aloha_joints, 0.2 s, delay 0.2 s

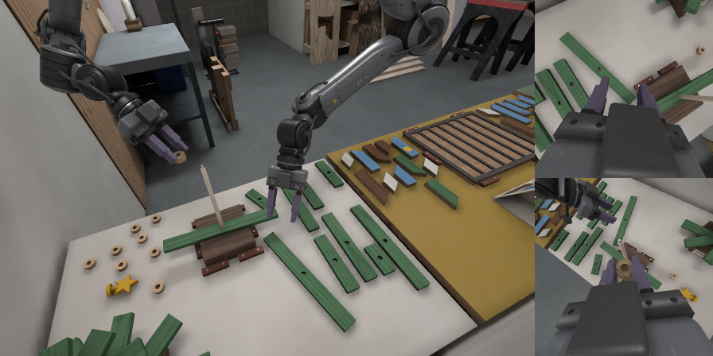R joints 0 43 -40 128 -53 -29 34, 255 -30 348, 9 69 -72, 99 -12 0, 29. L joints -29 41 -48 111 37 -35 30, 247 224 185, 60 0 -80, 0 -100 0, 52. Torso joints 683. Base. Camera 610 333 696, -66 -26 -70, -31 95 -6
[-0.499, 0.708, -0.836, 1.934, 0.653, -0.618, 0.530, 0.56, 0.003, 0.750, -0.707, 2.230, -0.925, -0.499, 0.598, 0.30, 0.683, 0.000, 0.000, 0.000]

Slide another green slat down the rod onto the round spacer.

[-0.463, 0.622, -0.736, 1.903, 0.716, -0.787, 0.621, 0.56, 0.079, 0.596, -0.790, 2.206, -0.968, -0.643, 0.668, 0.00, 0.683, 0.000, 0.000, 0.000]
